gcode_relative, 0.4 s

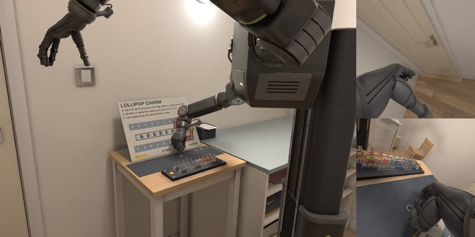R 307 -467 25, -6 3 -100, 38 93 0, 5, tips 15 26 90, 15 52 92, 5 36 63, -8 34 56, -18 33 50. L 569 70 460, 0 0 -100, -100 0 0, 81, tips 13 10 103, 18 -89 104, 3 -89 105, -11 -90 102, -24 -88 86. Base. Camera 238 682 466, 7 -97 -23, -100 -8 1

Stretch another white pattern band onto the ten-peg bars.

T1 G91 G1 X-0.3 Y-0.4 Z0.1 A0.0 B0.0 C3.4 S4.9
